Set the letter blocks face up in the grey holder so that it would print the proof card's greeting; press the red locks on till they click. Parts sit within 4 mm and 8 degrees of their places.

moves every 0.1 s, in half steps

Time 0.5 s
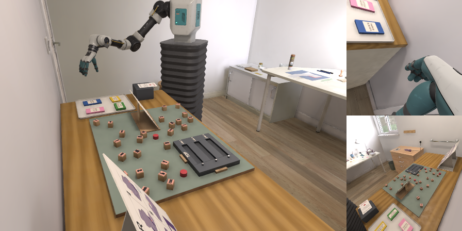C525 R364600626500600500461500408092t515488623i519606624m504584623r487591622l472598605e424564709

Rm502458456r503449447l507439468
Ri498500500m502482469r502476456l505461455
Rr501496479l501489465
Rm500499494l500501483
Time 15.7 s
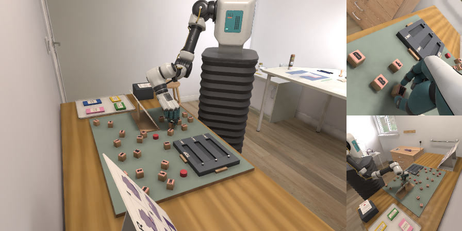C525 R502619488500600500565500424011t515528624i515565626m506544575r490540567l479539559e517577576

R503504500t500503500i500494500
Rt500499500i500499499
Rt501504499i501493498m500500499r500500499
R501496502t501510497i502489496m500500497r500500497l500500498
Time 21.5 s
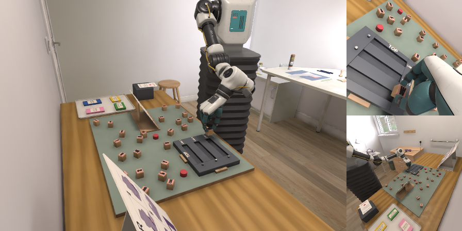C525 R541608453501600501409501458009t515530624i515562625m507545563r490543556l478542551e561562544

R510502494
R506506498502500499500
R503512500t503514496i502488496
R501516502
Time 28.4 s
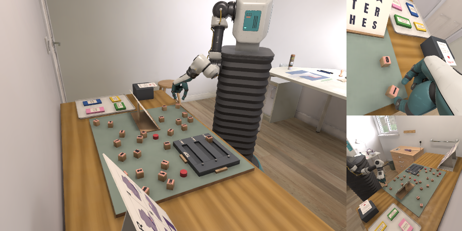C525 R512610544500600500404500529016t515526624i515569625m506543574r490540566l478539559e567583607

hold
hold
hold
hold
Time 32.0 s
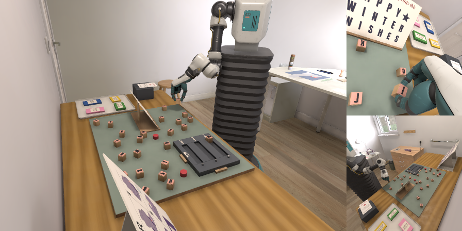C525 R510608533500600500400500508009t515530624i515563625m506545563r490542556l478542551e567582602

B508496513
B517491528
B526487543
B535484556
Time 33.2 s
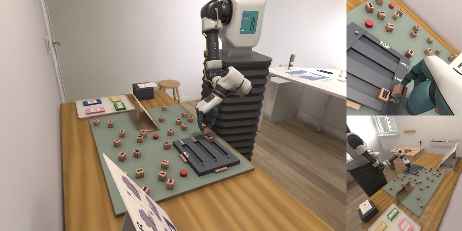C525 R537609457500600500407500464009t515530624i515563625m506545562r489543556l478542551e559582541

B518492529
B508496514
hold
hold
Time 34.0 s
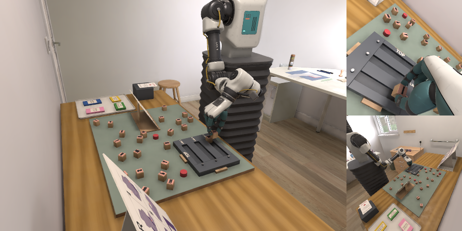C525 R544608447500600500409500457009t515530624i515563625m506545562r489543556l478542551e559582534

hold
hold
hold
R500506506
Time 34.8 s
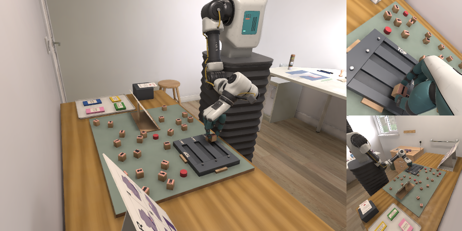C525 R544613447500600499409499457009t515530624i515563625m506545562r489543556l478542551e558583537

hold
hold
hold
R503500503501500502500
R503506503
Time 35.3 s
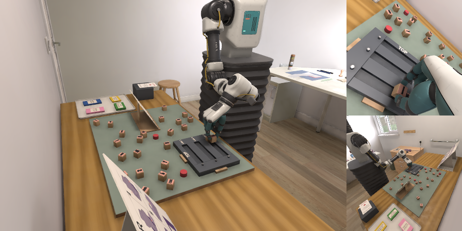C525 R544614447500600499409499458009t515530624i515563625m506545562r489543556l478542551e558583537

R503510503
R500510503500502500500
R501508504
R500506506
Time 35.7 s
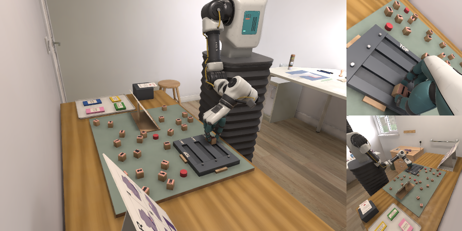C525 R544616448499600500409499458009t515530624i515563625m506545562r489543556l478542551e558583537

R500504506
R500504506
hold
hold
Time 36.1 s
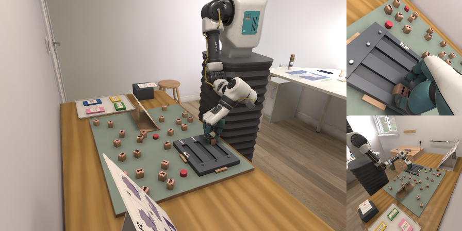C525 R543617449499600500409499458009t515530624i515563625m506545562r489543556l478542551e558583538

hold
R501498502t500507498i501493498
R501500502t501500500i500499500
Rt500498500i500502500
Rt500496500i500504500
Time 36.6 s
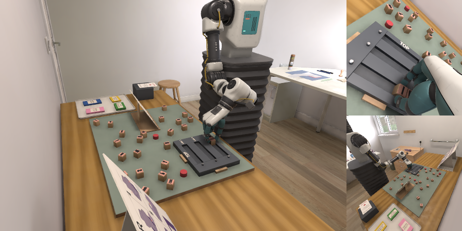C525 R543618449499600500409499458012t515528624i515565625m506545562r489543556l478542551e558583538

R501490502
R501480502i500503500m500500501r500500501
R501468502m500499505r501497503l500500503
R500464500500498500500t501497500i500504500m500498507r500498506l501498505
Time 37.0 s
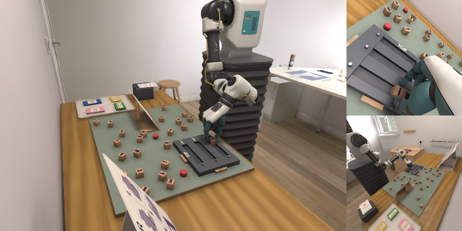C525 R543615449499600500409499458016t515526624i515568625m506544564r490542557l478542552e558583538

R489470496500492500500m500498508r500499504l501497504
R474480494500482500500t500497500m500500504r500500503l501498504
R454486489500470500500m500501504r500500502l501499503
R437488485500462500500m500500502r500500502
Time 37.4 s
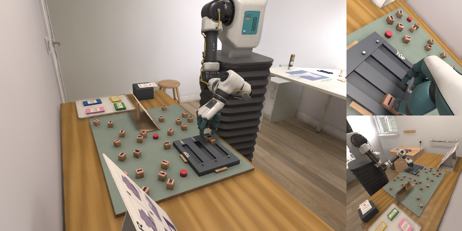C525 R538611447500600500415499448020t515523624i515572625m506543571r490540562l479539557e552583538

R423488481500452500500m500500502r500500502l500500502
R414490479500444500500m500500502r500500502
R410490477500440500500r500500502
R410490477500442500500r500500502
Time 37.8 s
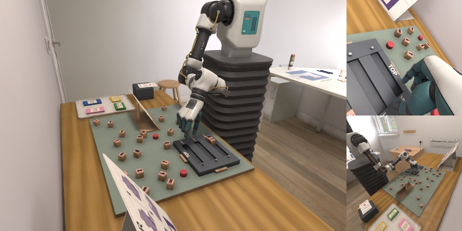C525 R519609442500600500444500417020t515522624i515572625m506543574r490540565l478539559e524579540

R411492476500442500500
R412496478499442498500
R410498477499442498500
R412498478499442498500
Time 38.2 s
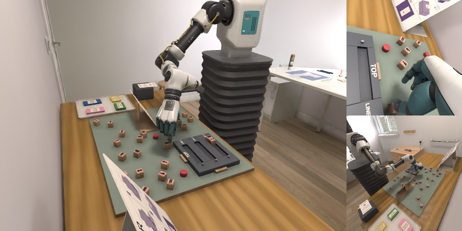C525 R500609437500600500482500402020t515522624i515572625m506543574r490540566l479539559e496562542

R418498478500448500500
R425500480500454500500
R435500482499460498500
R443500486500462500500
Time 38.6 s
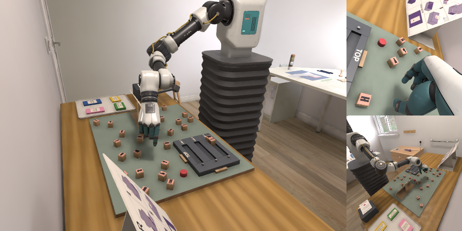C525 R486609433500600500511500401020t515522624i515572625m506543574r490540566l479539559e486549537

R449500486500466500500
R453500488500468500500
R457500490500470500500
R464500492498474501500
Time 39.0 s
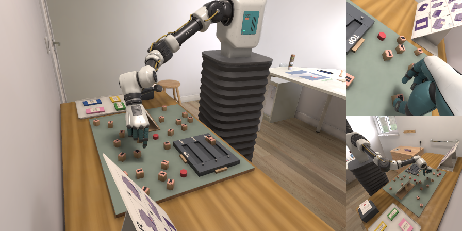C525 R475610430500600500535500406020t515522624i515572625m506543574r490540566l479539559e488547528

R474500494498480501500
R480498496500484500500
R489496499500488500500
R496496501
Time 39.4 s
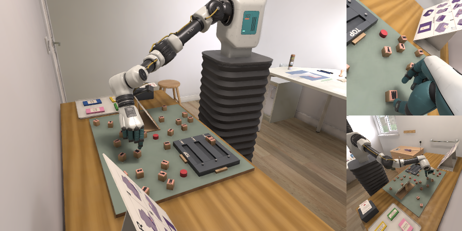C525 R471611429500600500545500411020t515522624i515572625m506543574r490540566l479539559e492546520

hold
hold
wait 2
R501494504
hold
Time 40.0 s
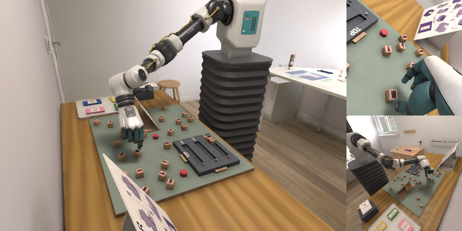C525 R471611429500600500545500411020t515522624i515572625m506543574r490540566l479539559e492546520

R501494504
hold
hold
hold
R503512503500498500500
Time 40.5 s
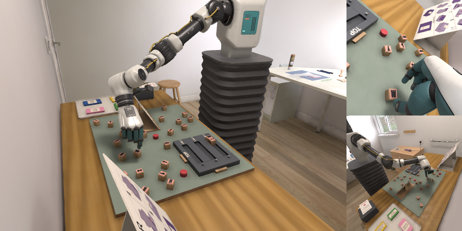C525 R470611429500600500545500411020t515522624i515572625m506543574r490540566l479539559e492545520

R503530503
R505540503500498500500
R505534503t500504500i500495500
R503524503
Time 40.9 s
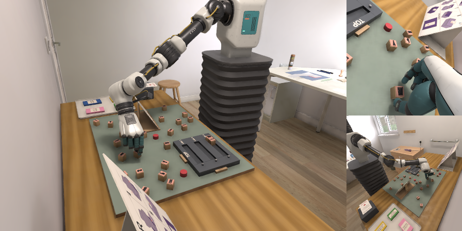C525 R470619429500600500546500411017t515524624i515570625m506543574r490540566l479539559e497547515

R504512505i500495500
R504502505t500503500i500495500
Rt500503500i500495500
Ri500495500
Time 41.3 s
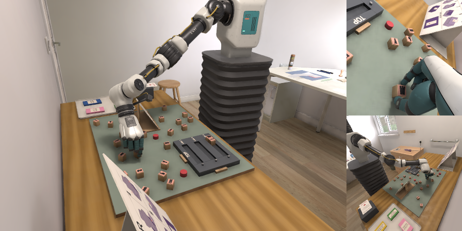C525 R470620429500600500546500411013t515527624i515565626m506543574r490540566l479539559e498547513

Ri500496499
Rt501507498i501492497m500500498r500500498l500500499
Rt501513497i502487496m500500497r500500497l501500497
R504486505t501513496i502488496m500500497
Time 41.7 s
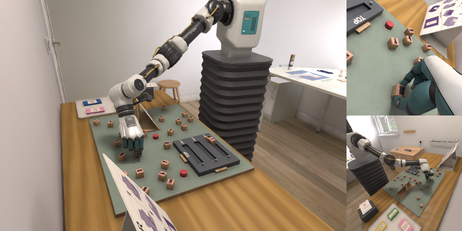C525 R470620429500600500546500411010t515528624i516562625m506543572r490540564l479539557e498547513

R504476505t501514496i502488496m500500497r500500497
R501460504m500500497r500500497l501500498
R502450506i502487496m500500497l501500498
R507450505500504500500m500500497r500500497l500500498
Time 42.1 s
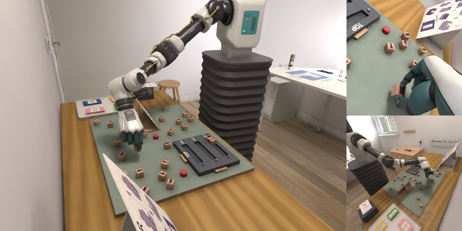C525 R470613429500600500546500411009t516529624i516563625m506543569r490540561l479539555e494546518

R515458508500510500500m500500497l500500498
R523468509500518500500
R532478512500524500500m500500497r500501498l500501498
R540486513500530500500
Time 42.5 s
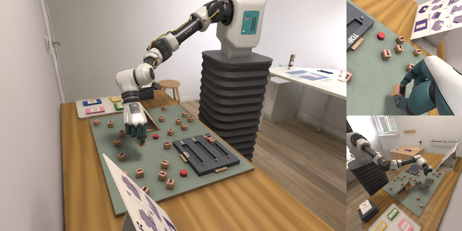C525 R475608431500600500533500406009t516529624i516563625m507543565r490540558l479540553e487545528

R544490515500536500500
R547492515500538500500t500512497m500501498r500501498l500501499
R549494514500540500500
R553494515499542498500
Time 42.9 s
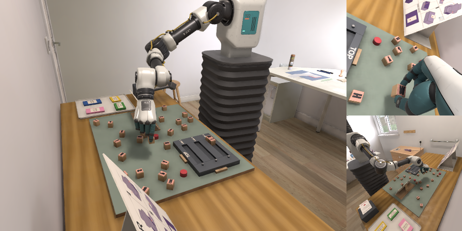C525 R484607433499600500507501400010t515529624i516562625m507544563r490541556l478541551e484546537

R560494517499546498500t500513497r499502499l500501499
R564494519500554500500
R569496520500560500500
R572494520500562500500
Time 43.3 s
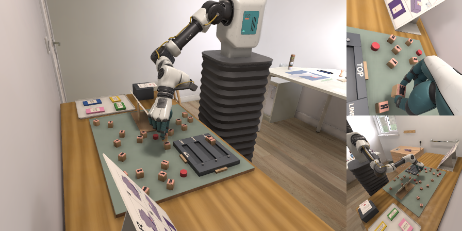C525 R497606437500600500470500405010t515529624i516563625m507544563r490543556l478542551e490556541

R574496521500560500500
R575498520500562500500
R572502520501562502500
R575502520501560502500
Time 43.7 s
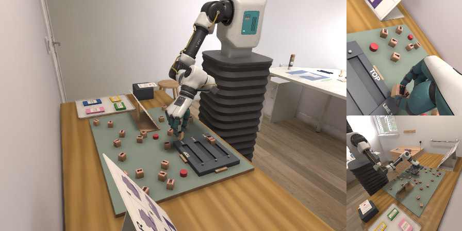C525 R512606442500600499432500427010t515529624i516563625m507544563r490543556l478542551e513574539

R574504521501560502500
R567504519501554502500
R558506516503548500500
R546506513502538499500
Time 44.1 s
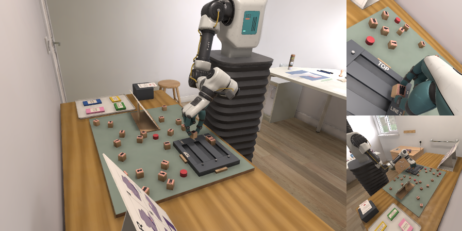C525 R525608445500600500410500456010t515529624i516563625m507544563r490543556l478542551e537581534

R536508511500532500500
R525512508501520502500
R518516506501512502500
R508520503500506500500
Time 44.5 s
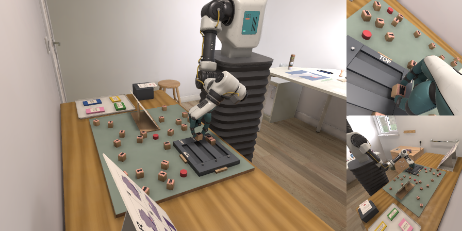C525 R529611446499600500405500469010t515529624i516563625m507544563r490543556l478542551e546581532

R503520503
R500512503
R501502502
hold
hold
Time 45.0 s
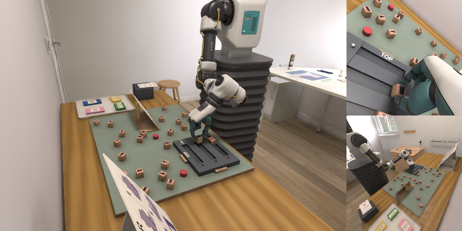C525 R529613447500600500405500469010t515529624i516563625m507544563r490543556l478542551e546582533

hold
hold
hold
R500498500
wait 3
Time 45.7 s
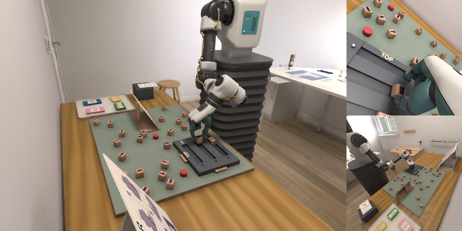C525 R529614446500600500405500469010t515529624i516563625m507544563r490543556l478542551e546582533

R500498503500510500500
R500500506498518501500
R501500504498516501500
R500502503501510502500
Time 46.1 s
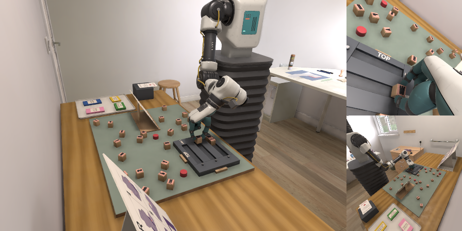C525 R529614447499600500402499478010t515529624i516563625m507544563r490543556l478542551e547581532

R500504503
R500508503
R501508504
R501508504
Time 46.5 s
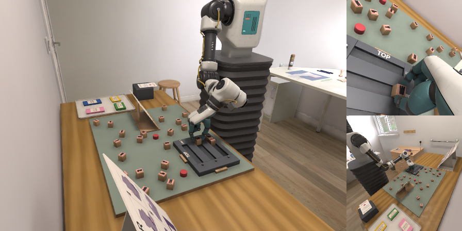C525 R528616447499600501402499479010t515529624i516563625m507544563r490543556l478542551e547581532

R500504506
R500502506
hold
hold
R501498502
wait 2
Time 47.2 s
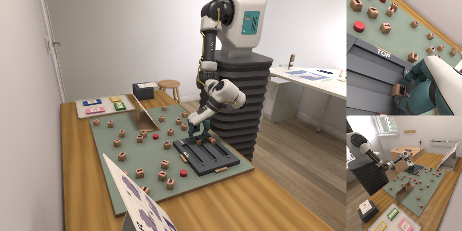C525 R528617448499600500402499479010t515529624i516563625m507544563r490543556l478542551e547581532

R501498502t501507498i501494498
R501500502t501500500i500499500
R501500502t500498500i500502500
Rt500496500i500503500
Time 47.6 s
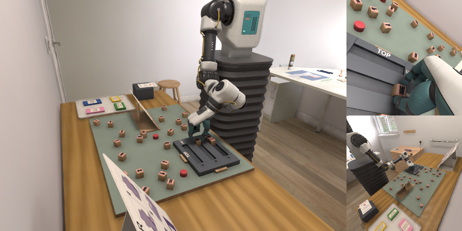C525 R528618448499600501402499479013t516527624i516565625m507544563r490543556l478542551e547582533

R501488502
R501478502
R501468502i500502500m500499505r500498504l500498504
R498466501m500499506r500499504l500499503
